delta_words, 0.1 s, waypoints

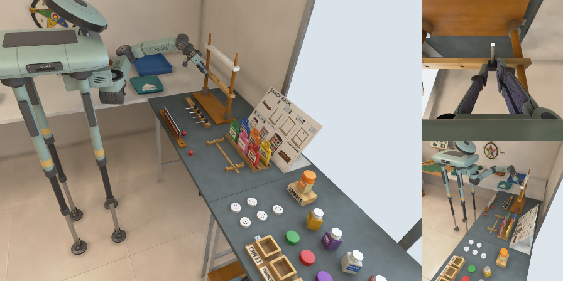R 25 736 1635, 57 77 28, -43 0 90, 17. Base. Camera 1772, 6 62 78, 100 -9 0

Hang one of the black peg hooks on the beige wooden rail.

R right 29 up 21 away 26 tipaway 0 close 17 B500500500
